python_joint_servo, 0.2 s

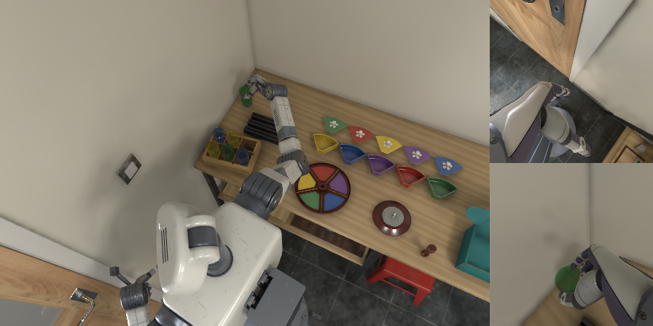R joints 2 40 43 67 56 -49 23, 481 -725 134, 63 31 -71, 44 -90 0, 32, tips 15 14 124, 14 79 125, 7 44 64, -10 41 57, -22 41 52. L joints -6 33 -26 135 22 -92 122, 356 129 96, 12 -71 -70, -34 -69 64, 96, tips 15 12 123, 21 -106 124, 4 -106 125, -13 -107 122, -28 -104 102. Torso joints 850. Base. Camera -182 72 1430, 32 -33 -89, -84 -53 -10
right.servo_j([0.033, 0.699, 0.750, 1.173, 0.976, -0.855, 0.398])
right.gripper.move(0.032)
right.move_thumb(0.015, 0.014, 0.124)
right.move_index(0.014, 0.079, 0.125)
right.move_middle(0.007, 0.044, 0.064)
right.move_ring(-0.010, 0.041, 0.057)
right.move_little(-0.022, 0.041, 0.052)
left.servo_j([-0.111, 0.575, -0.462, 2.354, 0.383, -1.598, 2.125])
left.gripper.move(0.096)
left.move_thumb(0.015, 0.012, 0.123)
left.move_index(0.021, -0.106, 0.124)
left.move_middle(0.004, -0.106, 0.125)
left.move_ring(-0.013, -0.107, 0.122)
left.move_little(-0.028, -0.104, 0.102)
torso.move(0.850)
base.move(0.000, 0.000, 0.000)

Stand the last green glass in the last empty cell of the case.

right.servo_j([-0.101, 0.673, 0.824, 1.373, 1.055, -0.974, 0.395])
right.gripper.move(0.017)
right.move_thumb(0.016, 0.029, 0.122)
right.move_index(0.016, 0.064, 0.123)
right.move_middle(0.007, 0.045, 0.063)
right.move_ring(-0.010, 0.041, 0.056)
right.move_little(-0.021, 0.041, 0.051)
left.servo_j([-0.112, 0.575, -0.462, 2.354, 0.383, -1.597, 2.125])
